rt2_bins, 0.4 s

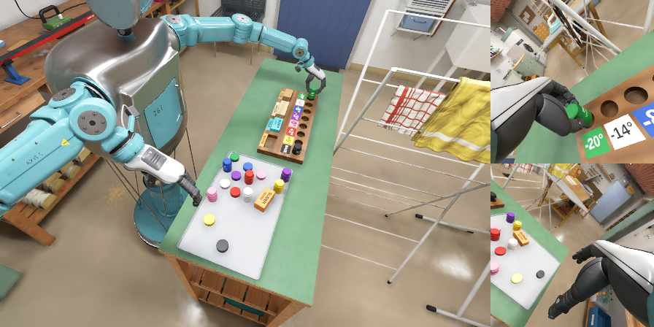R 368 -330 308, 0 0 -100, 100 0 0, 96, tips 15 -12 123, 21 106 124, 4 106 125. L 619 552 76, 1 0 -100, -98 -20 -1, 27, tips 16 -27 124, 24 -69 125, 6 -69 125. Base. Camera 602 -576 797, -17 60 -78, 95 32 4

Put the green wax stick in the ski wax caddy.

0 128 128 128 128 128 128 0 128 128 128 128 128 128 128 128 128 127 128 122 126 127 128 222 128 128 128 128 128 128 128 128 128 128 128 128
